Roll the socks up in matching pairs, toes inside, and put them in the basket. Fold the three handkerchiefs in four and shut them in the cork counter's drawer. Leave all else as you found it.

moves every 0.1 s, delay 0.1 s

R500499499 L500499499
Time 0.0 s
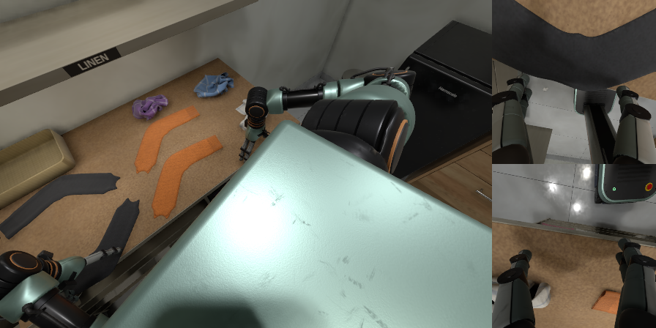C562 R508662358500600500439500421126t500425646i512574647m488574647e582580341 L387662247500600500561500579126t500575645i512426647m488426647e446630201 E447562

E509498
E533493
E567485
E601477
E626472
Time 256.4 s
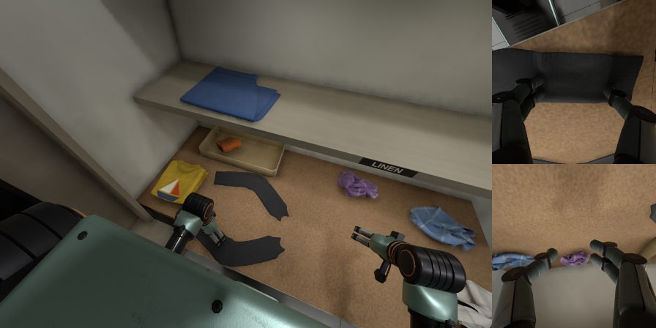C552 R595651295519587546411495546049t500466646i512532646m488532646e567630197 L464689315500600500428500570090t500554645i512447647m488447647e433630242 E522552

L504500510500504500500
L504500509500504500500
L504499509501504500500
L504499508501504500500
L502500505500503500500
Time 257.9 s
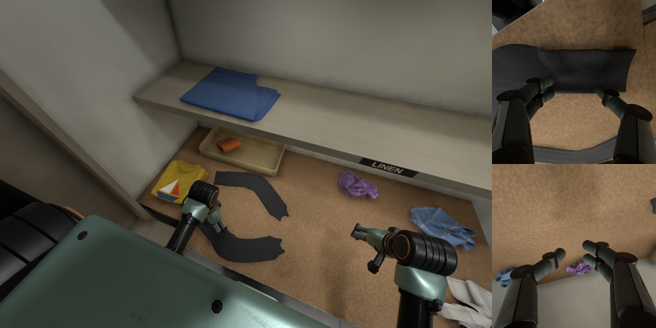C552 R593654296515592535421490560024t500480645i512520646m488521646e564633206 L468683321500600500436500577061t500541646i512464647m488464647e436632248 E522552

R497506505497516506500t500499501i500499501m500499501 L506495505500485500500t500488500i500512500m500512500
R496505507498518505500t500503499i500497499m500497499 L506497507500482500500t500488500i500512500m500512500
R496506506498518505500t500508497i500493498m500493498 L506497509500481500500t500488500i500505500m500505500
R496506506498518505500t500497502i500501501m500501501 L506497508500480500500t500488500i500505500m500505500
R497506506498518505500 L506497507500481500500t500491498i500508498m500508498
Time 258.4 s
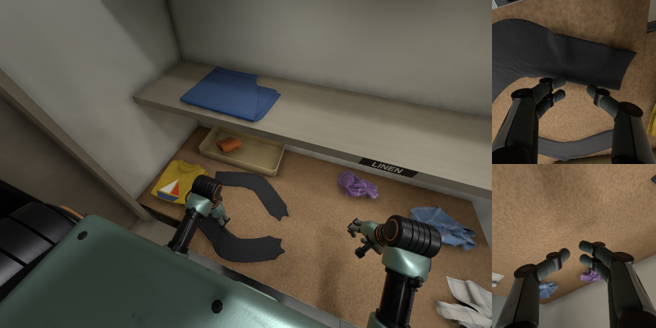C552 R591658299513596525446486583007t500489643i512513645m488513645e557634217 L471680325500600500417500555027t500525646i512480647m488480647e441633252 E522552

R498505506498518505500t500493503m500504502 L506497507500481500500t500497500i500503500m500503500
R497506506498518505500 L507496508500481500500t500494498i500504499m500504499
R497506506498518505500t500499500 L507496508500481500500t500488496i500508497m500508497
R497506506498518505500 L506497508500481500500t500500501i500498501m500498501
R498505506498518505500 L506497508500481500500t500504502i500496501m500496501
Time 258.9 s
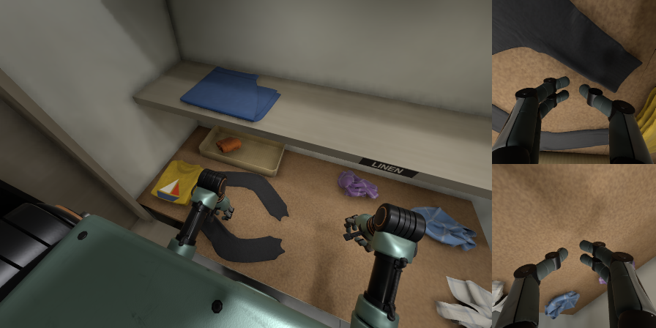C552 R590661302511598518473485595018t500482646i512516647m488517647e554633224 L474679329500600500404500527010t500514644i512487645m488487645e445634256 E522552

R497506505498518505500 L506497508500481500500
R497506506498518505500 L506496507501481500500
R497506506498518505500 L506496507501481500500
R497506506498517505500 L506497508500481500500
R497506506498517505500 L506497508500481500500
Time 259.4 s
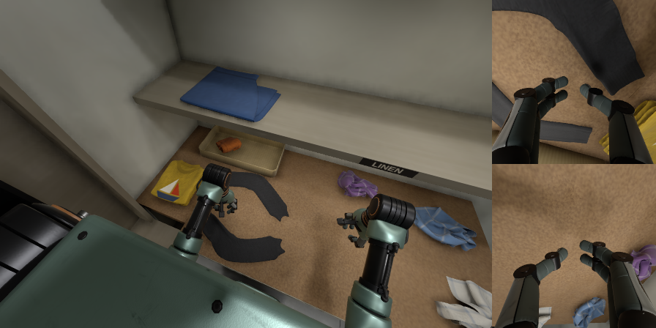C552 R589665306507599511510489599018t500482646i512517647m488517647e555632231 L478677334500600500401500489018t500518645i512483646m488483646e449634261 E522552

R497506506498518505500 L507497508500481500500
R497506506498518505500 L507497507500481500500
R498506505498518505500 L507496508500481500500
R498505505498518506500 L506496508500481500500
R497506505498518505500 L506497508500481500500
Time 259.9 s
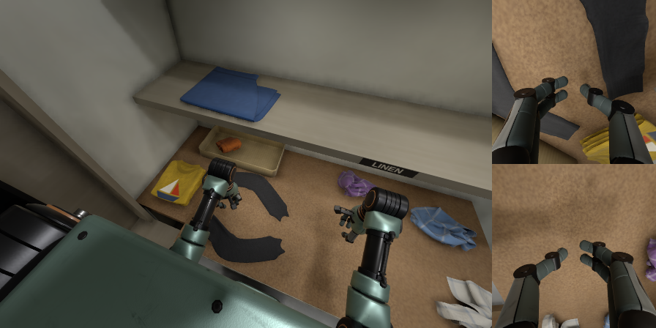C552 R587669309501600506539494592018t500482646i512517647m488517647e557631235 L481676338500600500409500459018t500518645i512483646m488483646e453633265 E522552

R497506506498518505500 L506497507501481500500
R497506506498518505500 L506496507501481500500
R498505505499517505500 L505496507500482500500
R499503503499510503500 L503498504500489500500
L501499501
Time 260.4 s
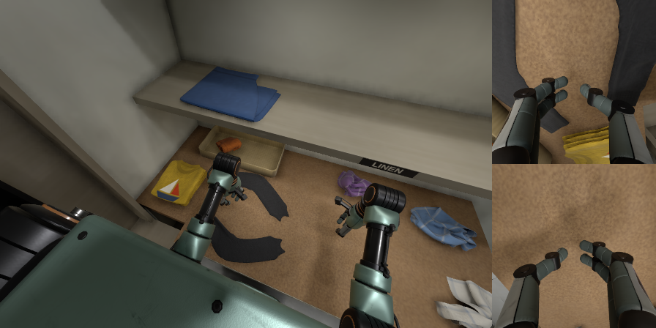C552 R586672312493600503567502574018t500482646i512517647m488517647e561630238 L484675342500600500428500430018t500518645i512483646m488483646e456632269 E522552

hold
R499498499501500500500
hold
B500501501
B499506511
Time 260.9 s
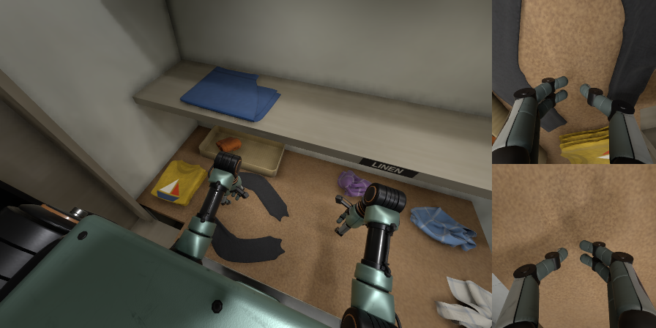C552 R586672313492600503569503572018t500482646i512517647m488517647e561630238 L484675342500600500431500428018t500518645i512483646m488483646e456632270 E522552

B497515528
L498499500500500499500 B494525546
B492531555
B492531555
B494527548
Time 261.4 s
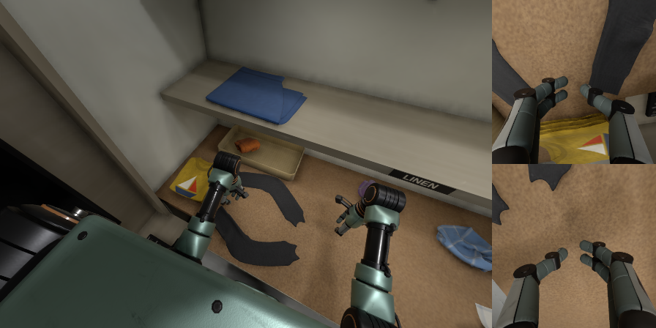C552 R585672313491600503569503572018t500482646i512517647m488517647e558630240 L484675342500600500431500428018t500518645i512483646m488483646e453632269 E522552

R502500497 B496516530
hold
hold
hold
hold
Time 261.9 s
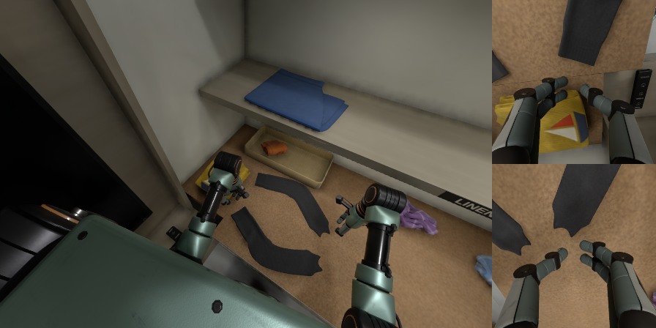C552 R586673313492600503569503572018t500482646i512517647m488517647e561630238 L485675343500600500431500428018t500518645i512483646m488483646e456632270 E522552

hold
hold
hold
hold
hold
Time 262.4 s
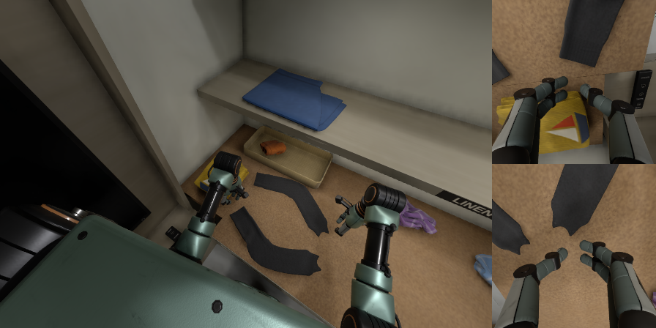C552 R586672312492600503569503572018t500482646i512517647m488517647e562630238 L485675342500600500431500428018t500518645i512483646m488483646e457632269 E522552

hold
hold
E486504
E461511
E433518
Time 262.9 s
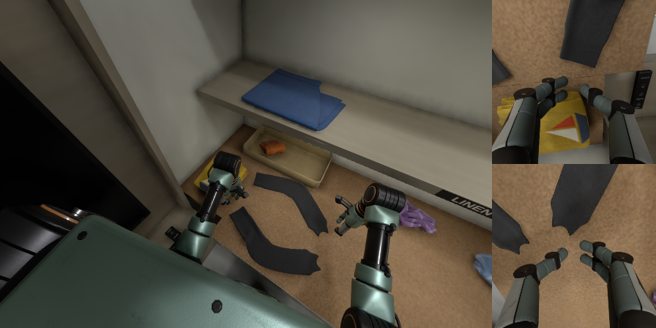C552 R584672315492600503567503574018t500482646i512517647m488517647e561630240 L482675342500600500432500426018t500518645i512483646m488483646e455632269 E521552

E419522
E427520
E452513
hold
hold
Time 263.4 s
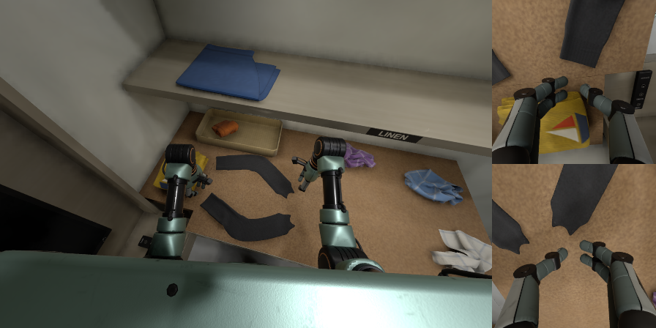C557 R553671339491600500540503592018t500482646i512517647m488517647e556629261 L448673332500600500460500409018t500518645i512483646m488483646e446631254 E502558

hold
hold
hold
hold
R496502499503500501500 L506502512500500499500
R492505498505500502500 L512504524501500497500
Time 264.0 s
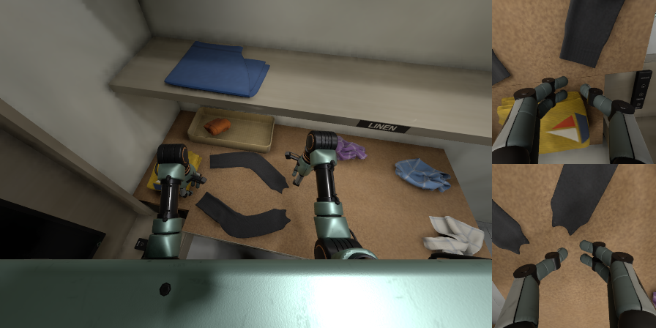C558 R550671341491600500537503593018t500482646i512517647m488517647e555629263 L445673331500600500463500407018t500518645i512483646m488483646e446631253 E500558

R490507498506500503500 L515505530501500496500
R490507499506500503500 L515505531501500496500
R490507498507500503500 L515505531502500497500
R490507498507500503500 L515505530502500497500
R490507497506500503500 L515505529502500496500
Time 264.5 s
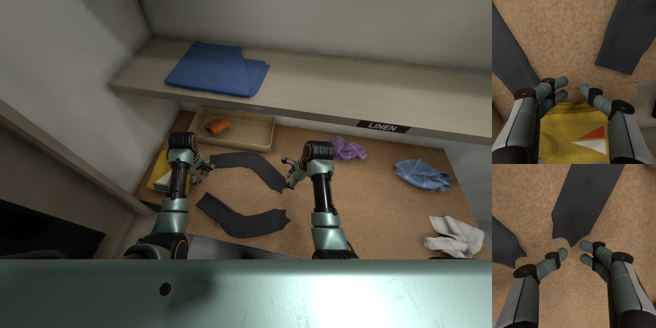C558 R544675341485598513537494593018t500482646i512517647m488517647e552631254 L454677349507600502463504407018t500518645i512483646m488483646e448626268 E500558

R490507498506500502500 L515505529501500496500
R490507499 L513505526501500498500
R490507499 L511505523501500500500
R490507499 L509505521501500502500
R490507499 L509505521
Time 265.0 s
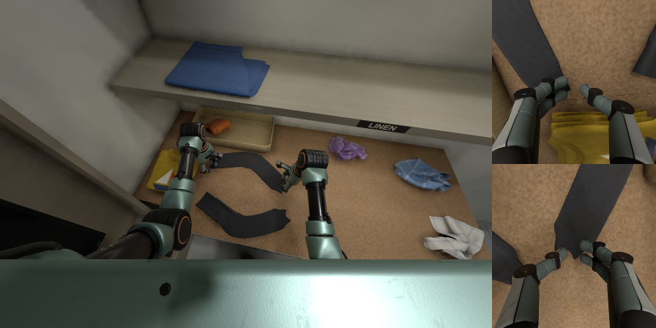C558 R539679340484597518537490592018t500482646i512517647m488517647e549631251 L460680361509600503463506407018t500518645i512483646m488483646e450621279 E500558

R490507499 L509505520500500502500
R491507499 L509506518
R494508499 L506506511
R498508499 L502506503501500500500
R500507498 L500507499
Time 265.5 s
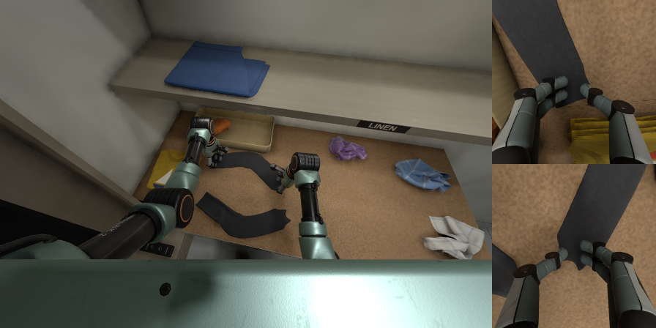C558 R535684340484597518537490592018t500482646i512517647m488517647e544630250 L464684370507600502462505407018t500518645i512483646m488483646e452613290 E500558

R500506498 L500507499
R500505499 L500504499
R500503500 L500502499
R500501500 L500502499
R500501499
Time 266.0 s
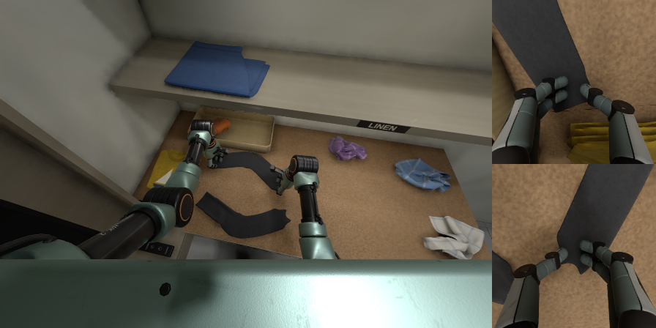C558 R535687340484597518537490592018t500482646i512517647m488517647e545630250 L464687370507600503462505407018t500518645i512483646m488483646e451613291 E500558

hold
L500501499
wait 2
Rt500501500i500498500m500498500 Lt500499500i500501500m500501500
Rt500505500i500495500m500495500 Lt500496500i500504500m500504500
hold
Rt500505500i500495500m500495500 Lt500495500i500504500m500505500
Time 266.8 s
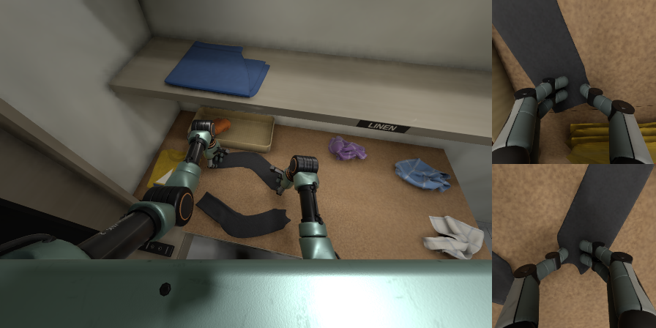C558 R535687341484597518537490592013t500485645i512514647m488515647e545630251 L464687371507600503463505407015t500516645i512485646m488485646e451613292 E500558

Rt500505500i500495500m500494500 Lt500495500i500505500m500505500
Rt500505500i500495500 Lt500495500m500505500
R500500499500500501500t500505500i500494500m500494500 Lt500495500i500505500m500505500
Rt500505500i500494500m500493499 Lt500495500i500505500m500505500
Rt500505500i500494500m500493499 Lt500495500i500505500m500506500
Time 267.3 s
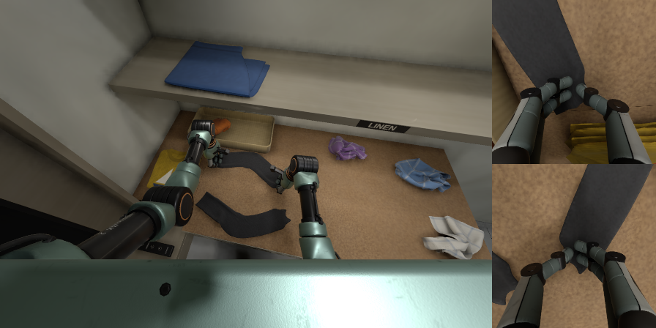C558 R535687341483597518537489592001t500491646i512508647m488510648e545630251 L464687371507600503463505407004t500511645i512490647m488490647e451613291 E500558

Rt500505500i500494500m500492499 Lt500495500i500505500m500506500
R499501498t500505500m500493499 Lt500495500i500505500m500507499
Rt500503499i500497499m500497499 Lt500495500i500505500m500503499
Rt500513493i500488494m500489495 Lt500493497i500505498m500508497
Rt500522487i500481490m500482491 Lt500483491i500513494m500516493
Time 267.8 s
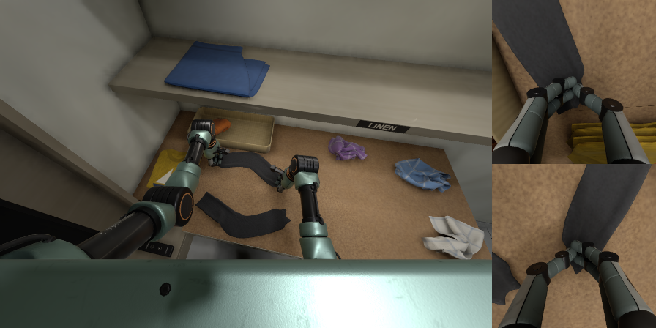C558 R535686341483597518537489592000t500495646i512503648m488506648e545630250 L464687371507600503462506407000t500506646i512496647m488493648e451613291 E500558

Rt500525484i500478488m500479489 Lt500475484i500519489m500523488
Lt500476485m500523488
Lt500480487
Rt500521486 Lm500514492
hold
hold
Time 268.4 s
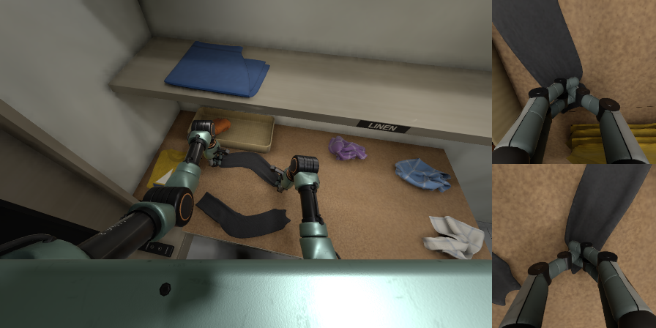C558 R535687341483597518537489592000t500500644i512500647m488502646e545630250 L464687371507600503462505407000t500499643i512499646m488502644e451613291 E500558

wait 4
R500493498502499501500 L499492498504500498500
R500485499504499503500 L499484497508500495500
R500480499505500504500 L499479496511500493500
R500479499504500505500 L499478496511501493500
R500480499504499504500 L499479496510501493500
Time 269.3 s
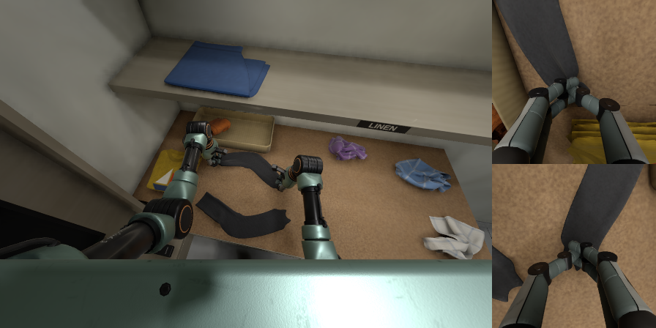C558 R535682340480595522537487592000t500500644i512500647m488501646e546631248 L464682370513598512463516408000t500499643i512499646m488503644e450618283 E500558

R500480500504499504500 L499479497510500494500
R500481498503499503500t500495502i500504500m500503501 L498481495509500494500
R500480495502499503500 L498481491507500495500
R499481493502498502500 L498482489506500495500
R499481493502498502500 L498481489506500495500
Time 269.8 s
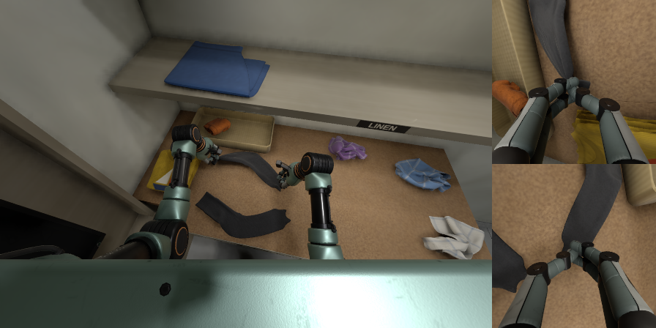C558 R535671340473592527537484592000t500497645i512503647m488504647e549631245 L464671367524593529466536413000t500499643i512499646m488503644e447626270 E500558

R499482493501498502500t500498500m500499499 L498482490506500496500
R500482493501498503500m500500499 L498482490506500496500
R500482493i500501500 L499482490506500495500
R500482492501498502500i500501500 L498482489505499495500
R499484488501498502500t500499500i500500499m500499500 L497484484502499497500
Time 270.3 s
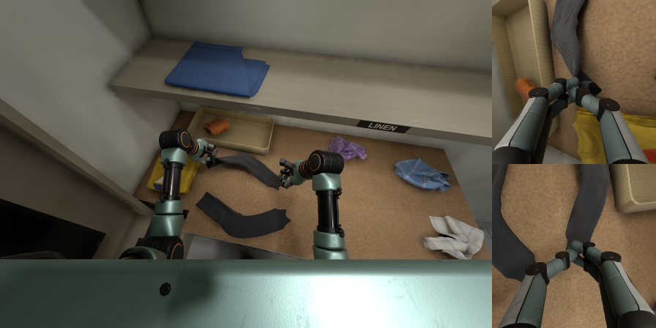C558 R535663337469591528534483592000t500497644i512503646m488504646e551632244 L463663363531587538469547417000t500499643i512499646m488503644e445629263 E500558

R499486484501497502500 L497487477498499499500
R500487480501497502500 L498487473496499500500
R500487480501497502500 L498487473495498500500t500506503i500497501m500493503
R500488480 L497487474495498500500
R499489481500498501500t500499500 L497489475496498500500
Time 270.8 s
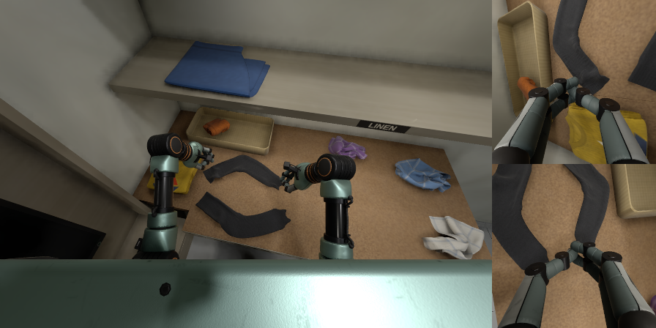C558 R535655329464589529531482594000t500497644i512503646m488503646e553632238 L462655352532587537472546415000t500500643i512498646m488502644e444630256 E500558

R498492480500497501500 L496492475495499500500
R497497480500497501500i500501500 L496497476495499501500t500505501i500499500m500494502
R497499481500498501500m500500499 L496499477495499501500t500506501
R497500481500499501500t500499500m500501500 L497500476495498501500
R498499480500499501500 L497499476495498501500t500505501i500500499
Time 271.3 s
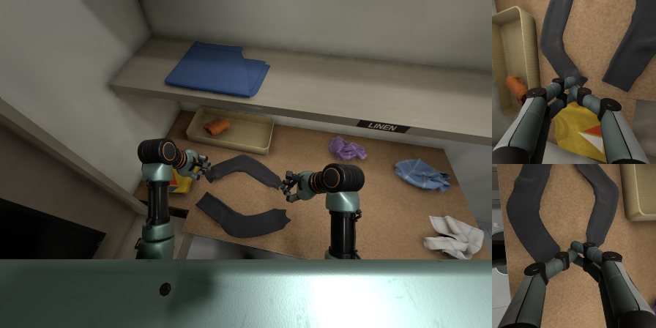C558 R533652318462588527527482595000t500497643i512503645m488503646e552631228 L460652339530591529474537411000t500501643i512496646m488501645e443632248 E500558

R498499480500498501500t500498500 L496499476495499501500t500504501m500494502
R498499481500498501500 L496499476496499502500i500501500
R497500481500498501500 L496499477496499502500t500504501m500494502
R497500480i500502501 L497499476495499501500i500500501
R497500480501499502500 L497499477495499501500m500493502
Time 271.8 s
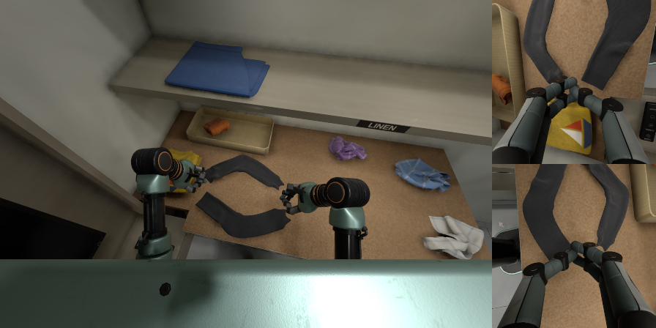C558 R532652308459587526524483595000t500496643i512503645m488503646e551629218 L457652327527593523476530408000t500502642i512497646m488501644e443632241 E500558

R497500480501499504500 L496501477496499501500t500504501i500499500
R498501481500499506500t500498501 L497501479t500505501m500492503
R498502481500500508500 L497501480498500501500
R498502480500500508500 L497501481498500501500m500492503
R498502480500500509500 L497501480498500500500t500506501m500491503
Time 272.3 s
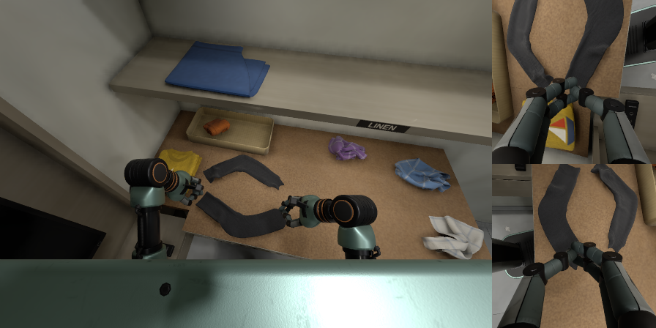C558 R530653299451583526525484596000t500496643i512504646m488503646e563624205 L456653316525595518477524406000t500502642i512497645m488501644e442632233 E500558

R497502480500500509500 L497501480498500500500i500498501
R497502480500500508500 L496502480498500501500m500491504
R497502480500500508500 L496502480498500501500
R497502481500500508500 L496501481498500500500
R497502481500500508500 L496501480497500500500
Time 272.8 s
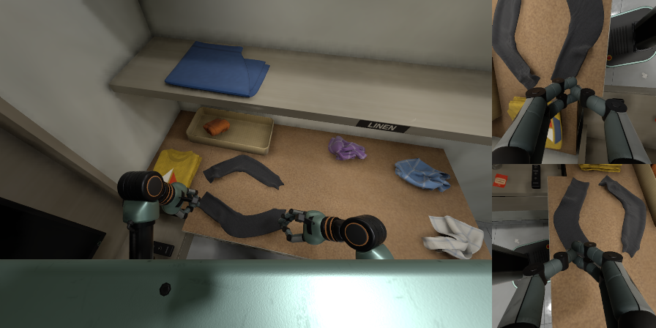C558 R529654290440576526527488596000t500496643i512504646m488503646e577616197 L454654306525596515476521405000t500503641i512496646m488502643e440631225 E500558

R497502481500500508500 L496502480
R497502482500500508500 L497502482498500501500
R498501488 L498501489
L500500495
Ri500499500
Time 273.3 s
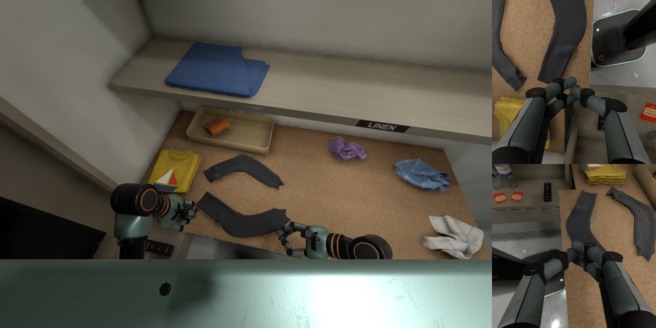C558 R527655281431568526528492596000t500496643i512504646m488503646e588606190 L452655298524596512476518404000t500503641i512496646m488502643e436629218 E500558

Li500501500
hold
hold
R500500500t500499500
R499500500 L499500501
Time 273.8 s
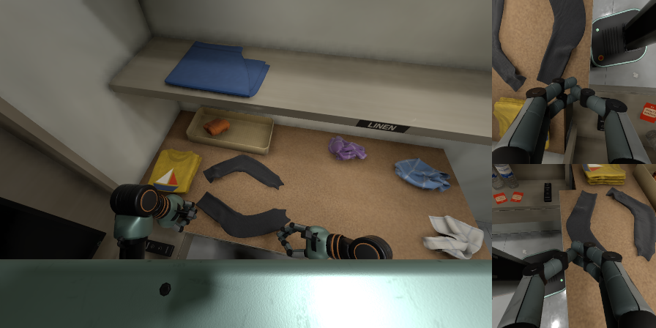C558 R527655281431568526528492596000t500495643i512504646m488503646e588606190 L452655297524596512476517404000t500503641i512496646m488502643e437628217 E500558

L499500501
R499500500
hold
hold
R501504513499499497500t500497501i500502500m500503501 L501505511499499500500t500507502i500498500m500488504
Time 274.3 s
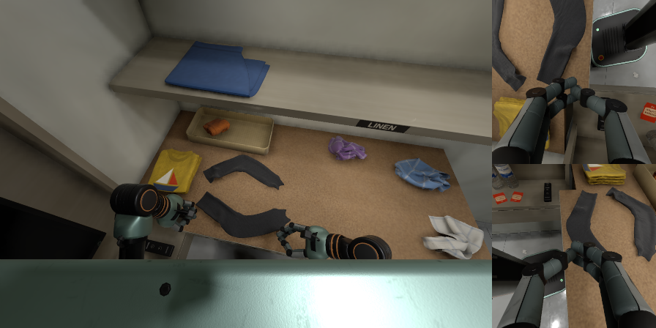C558 R527655281431568526528492596000t500495643i512504646m488503646e588606190 L452655297524596512476517404000t500503641i512496646m488502643e436629217 E500558

R501509526499499493500t500489502i500510501m500511502 L501510523498497501500t500516503i500490501m500480505
R501512533499499491500t500481502i500516501m500517501 L500513531498496501500t500525504i500481501m500474505
R501513534498499490500t500481501i500519500m500519500 L500513532498496501500t500523503i500480501m500475503
R501512533498499490500t500488500i500513500m500513500 L500513530498497501500t500513501i500486500m500486500
R502511532498499491500t500495500m500507500 L501512528498497502500t500504500
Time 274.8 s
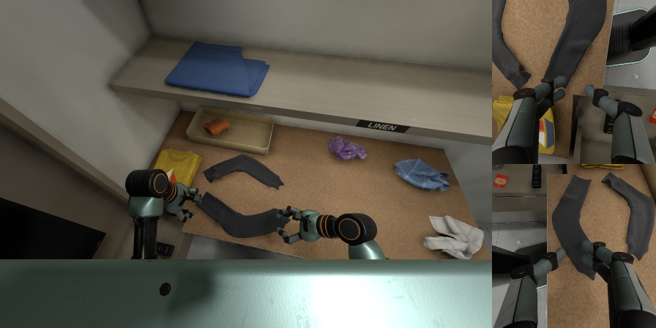C558 R528661295440577523525490596027t500476645i512520647m488520647e573620200 L453661310522597509481514403033t500527644i512479647m488476648e440631228 E500558

R502511530498499491500 L501512527498497502500i500498499m500499499
R502512530499498490500 L501512528498496501500t500499501
R502512531499498490500t500501500 L500512528498496501500t500498501m500501500
R501512532498499491500m500499500 L500512529499496502500
R501511530498500492500 L503511527499496502500m500501499
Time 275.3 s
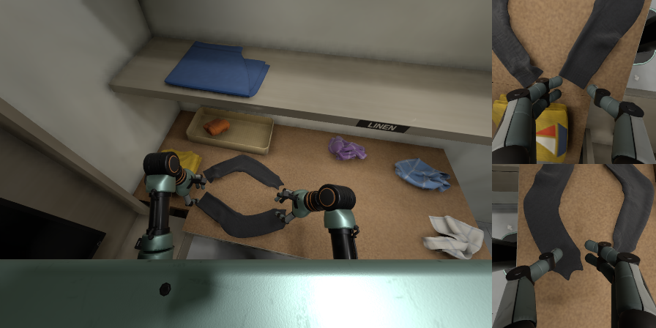C558 R529668311453586519521490597033t500474645i512524647m488525647e557629220 L453668325519598506487509401037t500528645i512475646m488473647e443632243 E500558

R501511529499501494500i500499500 L505511525499496502500t500499500m500501499
R502510529500501495500 L506511524500495502500
R502510530500501495500 L505511523500495502500t500499500m500501500
R501511531500500494500 L505511524499495502500i500501500m500501500
R500511530499500494500 L505511525499495502500
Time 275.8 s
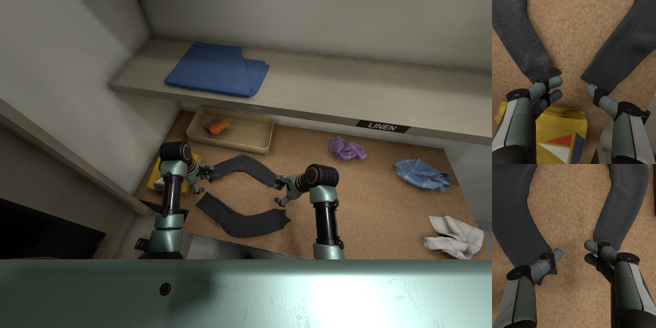C558 R530675329464591517520490597032t500475645i512523647m488524647e549632240 L456675340514599505496506400034t500526645i512475646m488475647e447630258 E500558

R500511530499501495500 L505511525499495502500
R501511530499501495500 L505511525500495502500
R501511530500501495500 L505511525500495502500
R501510528500501495500 L506511523500495502500
R501509518500501496500 L504509514
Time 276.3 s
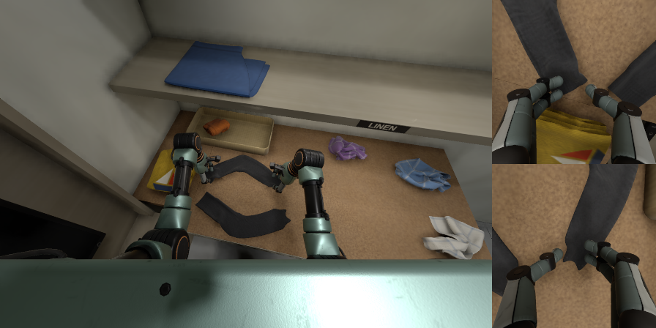C558 R531681345472595516521490597032t500475645i512523647m488524647e547630256 L458681353510599505505504400034t500526645i512476646m488475647e449625270 E500558

R500507506500500498500 L501507504
R500506499500500499500 L499506499
R500505497 L500505498
R500506498500500499500 L500506498500500500500
R500506499 L500506499
